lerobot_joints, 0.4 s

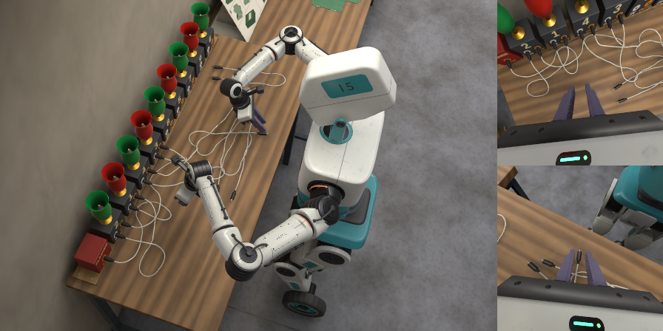R joints 85 37 -92 101 106 -105 -130, 339 -185 67, -45 -14 -88, -29 96 0, 27. L joints 121 56 -111 111 97 -76 39, 486 249 178, 27 -6 -96, -24 -97 0, 27. Torso joints 355. Base. Camera 103 968 1804, 12 -48 -87, -96 -29 3
{"right_j1.pos": 85.3, "right_j2.pos": 36.7, "right_j3.pos": -92.2, "right_j4.pos": 101.1, "right_j5.pos": 106.4, "right_j6.pos": -104.9, "right_j7.pos": -130.3, "right_grip.pos": 21, "left_j1.pos": 120.5, "left_j2.pos": 56.3, "left_j3.pos": -111.2, "left_j4.pos": 111.2, "left_j5.pos": 96.9, "left_j6.pos": -76.1, "left_j7.pos": 38.9, "left_grip.pos": 21, "t1.pos": 355.3, "forward.pos": 0.0, "left.pos": 0.0, "turn_left.pos": 0.0}

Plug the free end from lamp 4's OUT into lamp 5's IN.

{"right_j1.pos": 83.1, "right_j2.pos": 36.6, "right_j3.pos": -94.5, "right_j4.pos": 100.4, "right_j5.pos": 103.8, "right_j6.pos": -101.7, "right_j7.pos": -131.5, "right_grip.pos": 21, "left_j1.pos": 120.4, "left_j2.pos": 56.3, "left_j3.pos": -111.2, "left_j4.pos": 111.3, "left_j5.pos": 96.8, "left_j6.pos": -75.9, "left_j7.pos": 39.0, "left_grip.pos": 21, "t1.pos": 356.6, "forward.pos": 0.0, "left.pos": 0.0, "turn_left.pos": 0.0}
